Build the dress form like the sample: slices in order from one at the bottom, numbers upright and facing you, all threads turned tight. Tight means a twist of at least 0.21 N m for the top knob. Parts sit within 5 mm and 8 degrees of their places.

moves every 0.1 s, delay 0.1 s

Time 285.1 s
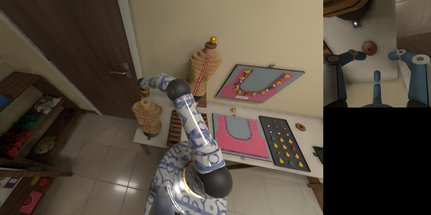C558 R477688372506600500440504580055t500465636i531518637m469518636e519581322

R514516495500503504500
R506508497
R502502499
hold
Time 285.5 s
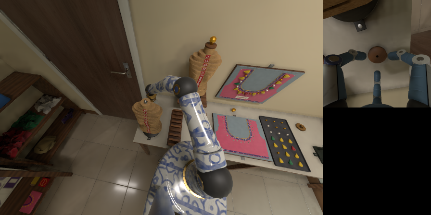C558 R484697370500600500444500583055t500465636i531518637m469518636e525581323

hold
hold
R500507501
R500515502
R500517501
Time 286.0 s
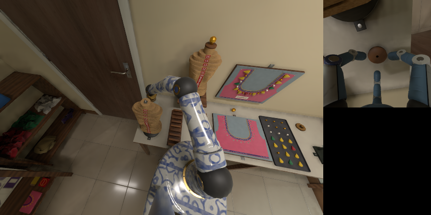C558 R484698370500600500444500583055t500465636i531518637m469518636e525582324

R500514500
R500512500
R500509500
R500505500
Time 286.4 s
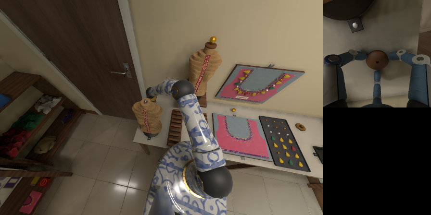C558 R484704370500600500444500583055t500465636i531518637m469518636e523587325

hold
hold
R501499500t500505496i496498496m504498496
R501498500t500504498i497498499m504498499
